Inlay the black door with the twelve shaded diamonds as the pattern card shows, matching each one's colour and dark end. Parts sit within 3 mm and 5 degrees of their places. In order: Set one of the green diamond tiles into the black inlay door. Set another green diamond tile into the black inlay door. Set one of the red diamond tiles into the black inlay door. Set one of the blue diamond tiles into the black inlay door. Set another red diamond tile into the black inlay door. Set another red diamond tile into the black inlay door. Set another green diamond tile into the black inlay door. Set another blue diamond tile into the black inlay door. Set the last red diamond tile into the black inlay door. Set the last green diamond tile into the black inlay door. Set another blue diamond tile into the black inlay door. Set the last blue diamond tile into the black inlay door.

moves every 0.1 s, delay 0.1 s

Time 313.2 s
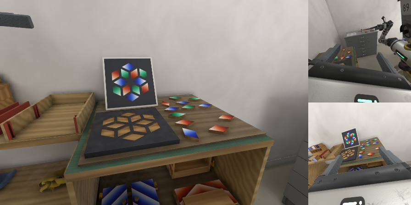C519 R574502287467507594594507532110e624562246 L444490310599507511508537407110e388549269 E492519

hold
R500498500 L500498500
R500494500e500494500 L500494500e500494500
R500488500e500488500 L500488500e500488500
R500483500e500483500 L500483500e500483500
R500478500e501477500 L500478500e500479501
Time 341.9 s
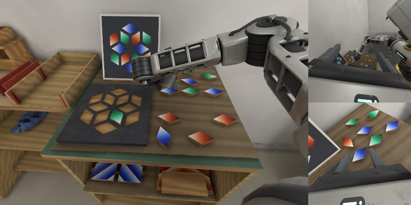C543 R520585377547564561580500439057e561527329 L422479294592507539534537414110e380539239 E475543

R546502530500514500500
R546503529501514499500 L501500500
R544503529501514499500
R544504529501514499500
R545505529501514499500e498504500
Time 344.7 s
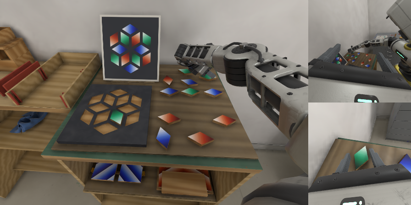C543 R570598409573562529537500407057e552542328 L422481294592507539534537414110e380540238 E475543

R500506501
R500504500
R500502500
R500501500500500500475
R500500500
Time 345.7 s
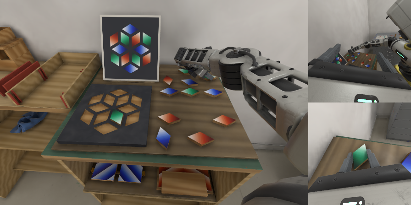C543 R570600409573562529538500407042e552543328 L422481294592507539534537414110e380540238 E475543

R493482498500497500500
R485481496500492500500
R473483492500485500500
R462485488500479500500
R454489485500475500500
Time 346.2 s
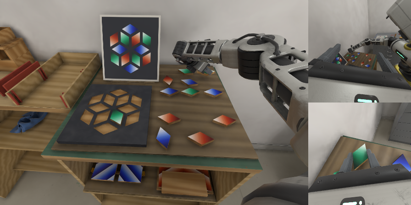C543 R561590407567562542553500415042e565533328 L422481294592507539534537414110e380540238 E475543

R450491484500473500500
R448494484500473500500
R447496483499472500500
R446497483499472500500e504492498
R447497483500472500500e500493500
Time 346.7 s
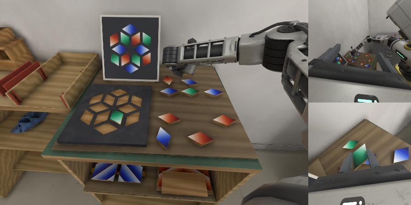C543 R533586398538562569587500451042e571528326 L422481294592507539534537414110e380540238 E475543

R446498482500472500500e499494500
R446499481500472500500
R446500481500472500500
R446501480500472500500
R446501479500472501500e492498502
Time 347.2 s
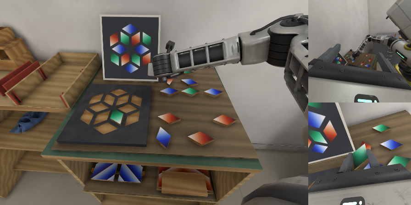C543 R504585388499561579600500502042e570527327 L422480294592507539534537414110e380540238 E475543

R447502479500472501500
R447502479499472500500
R447503478499472500500e487501503
R448504477500472500500e482500504
R449505477500473500500e480499504
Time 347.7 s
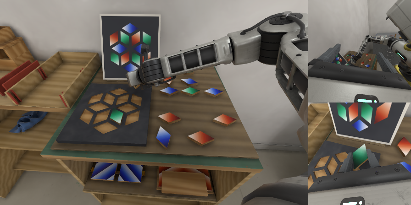C543 R475586376459562567586500552042e563526328 L422480294592507539534537413110e380539238 E475543

R453506478500475501500e480499503
R460508481500478501500e481499502
R470508486500483500500
R478506490500488500500
R487507493500493500500
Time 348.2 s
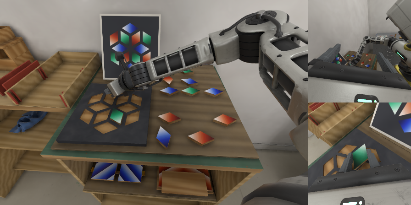C543 R453589366436561546558500581042e552525329 L422480294592507539534537414110e380539239 E475543

R494507497500497500500
R498504499
hold
hold
R500500500
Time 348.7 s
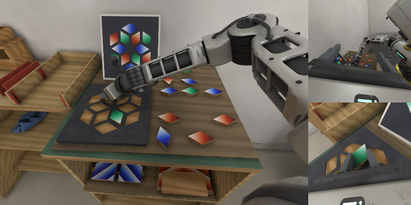C543 R451592365434561543555500584042e551527330 L422480294592507539534537414110e380539239 E475543

hold
R500503500
R501507499
R501508499
R501507500
R500505500
R500505500
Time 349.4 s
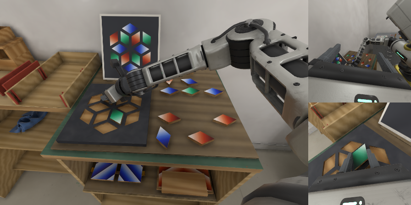C543 R451595364434562543555500584042e551530330 L422480294592507539534537414110e380539238 E475543

R500504500
R500503500
R500502500
hold
hold
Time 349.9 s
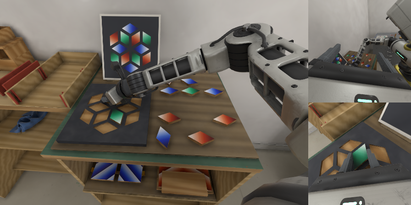C543 R451597364434561543555500584042e551531330 L422480294592507539534537414110e380539238 E475543

hold
hold
hold
R500501499
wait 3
R500501500500499500510
R500501500500499500504
R500497500500500500500
R500490500e500490501
R503484502500501500500e502484500 Le500499500
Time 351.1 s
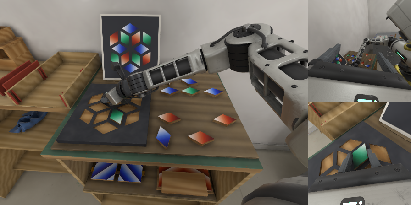C543 R451596364434561543554500584046e551530330 L422480294592507539534537414110e380539238 E475543

R509481505e508482499
R519482511500503500511e516483498
R530484517500505500500
R539488522500507500500
R545493524500508500500e533492493
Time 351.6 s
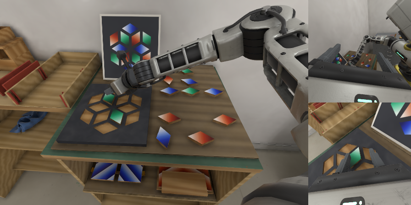C543 R461587370436561547559500581057e561522328 L422480294592507539534537414110e380540239 E475543

R548496526500508500500e533498492
R548498526500508500500e533504491
R549501526500508500500
R549503527500508500500
R548504527500509500500
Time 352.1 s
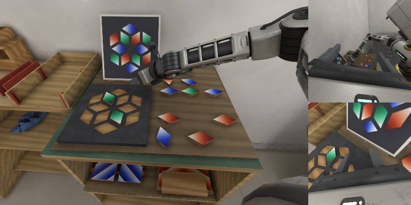C543 R487586384444561556570500571057e578523323 L422480294592507539534537414110e380540238 E475543

R548506526500509500500
R546508524500508500500
R541509522500507500500
R532509518500505500500
R524509513500504499500
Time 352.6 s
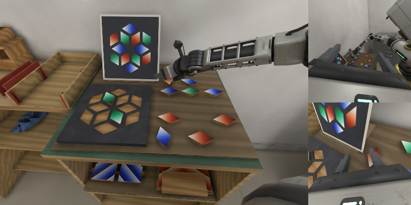C543 R511590397452561563580500560057e587525319 L422480294592507539534537414110e380540238 E475543

R516508508500503499500
R508508504
R503505502500501500500
hold
R500500500
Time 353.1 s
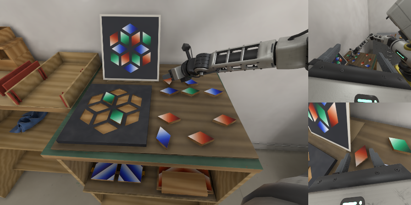C543 R517593400455562565582500557057e588527319 L422480294592507539534537414110e380540238 E475543

hold
hold
R497504503
R495507506
R496509506
R498509504
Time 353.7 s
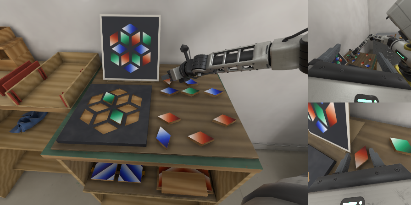C543 R516596402455562565582500557057e585528320 L422480294592507539534537414110e380540238 E475543

R499509502
R499509501
R500507501
R500504500
hold
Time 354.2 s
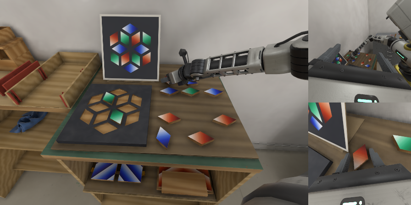C543 R515600402455562565582500557057e584531321 L422480294592507539534537414110e380540238 E475543

hold
R500500500500500500475
hold
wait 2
R500499500
R500493500
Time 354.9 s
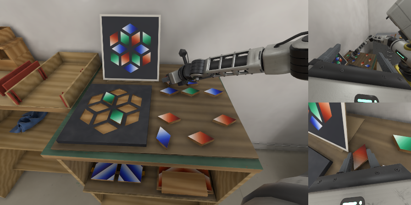C543 R515600402455562565582500557042e584531321 L422480294592507539534537414110e380540238 E475543

R501485498
R501483491e508487495
R500484483500502500500
R491484477500505500500
R480483473500507500500
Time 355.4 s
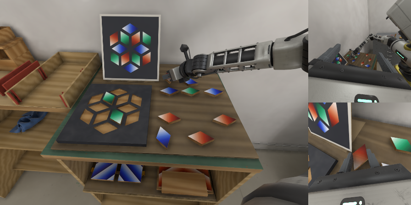C543 R515592397457562566584500555042e589528318 L422480294592507539534537414110e380540239 E475543

R468486473500509500500
R460489475500510500500e478500513
R456493478500510500500e467499518
R455494480500511500500e458501520
R454497481500511500500e452502519
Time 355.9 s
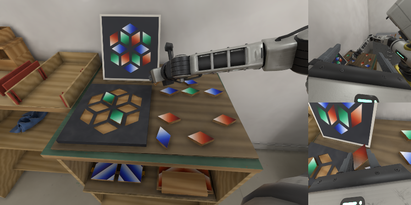C543 R496586384469562572592500540042e576529325 L422480294592507539534537414110e380540239 E475543

R453498483500511500500
R453499484500511500500
R453500484500511500500
R453501485500511500500e439505501
R452502486500510500500e438505496
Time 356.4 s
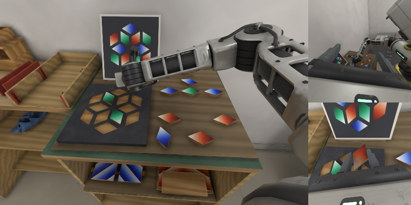C543 R470585375485562577598500520042e545532329 L422480294592507539534537414110e380540238 E475543

R452504486500510500500e438508490
R453506486500510500500e438511484
R457505488500509500500
R463508490500507500500
R472509493501506500500
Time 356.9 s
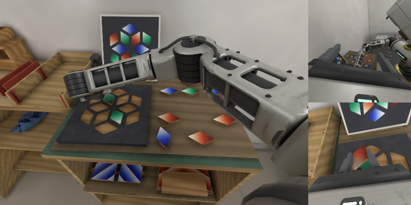C543 R446588368499562579600500501042e514537321 L422480294592507539534537414110e380540239 E475543

R481509495501504500500
R489507497500502501500
R495506499
R498504500500500500500
hold
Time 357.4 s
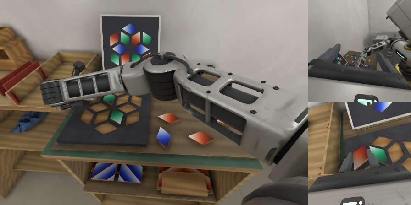C543 R438592366504562579600500495042e505541315 L422480294592507539534537414110e380540238 E475543

hold
hold
R500503501
R500506501
R500508500
R500507500
